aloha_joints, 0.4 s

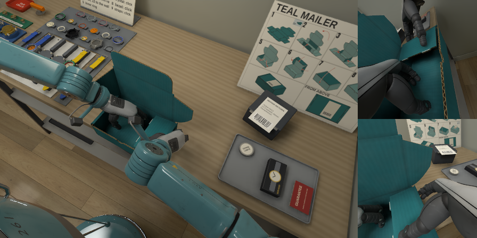R joints 56 40 -84 122 16 -79 143, 451 -92 64, 25 57 -78, 72 -65 -24, 91, tips 15 -6 124, 21 101 125, 4 100 125. L joints 80 30 -108 97 58 -31 26, 453 33 17, -3 -2 -100, -54 84 0, 51, tips 15 -14 124, 21 -81 125, 4 -79 125. Torso joints 359. Base. Camera 208 -257 652, 47 21 -86, 47 -88 4
[1.391, 0.519, -1.882, 1.689, 1.008, -0.546, 0.454, 0.53, 0.015, -0.014, 0.124, 0.021, -0.081, 0.125, 0.004, -0.079, 0.125, 0.983, 0.701, -1.463, 2.122, 0.287, -1.381, 2.488, 0.95, 0.015, -0.006, 0.124, 0.021, 0.101, 0.125, 0.004, 0.100, 0.125, 0.359, 0.000, 0.000, 0.000]

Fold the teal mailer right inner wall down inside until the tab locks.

[1.367, 0.523, -1.886, 1.675, 0.988, -0.525, 0.455, 0.56, 0.015, -0.012, 0.125, 0.021, -0.082, 0.126, 0.004, -0.081, 0.125, 0.974, 0.717, -1.467, 2.102, 0.284, -1.314, 2.463, 0.96, 0.014, -0.006, 0.125, 0.021, 0.102, 0.125, 0.004, 0.101, 0.125, 0.358, 0.000, 0.000, 0.000]
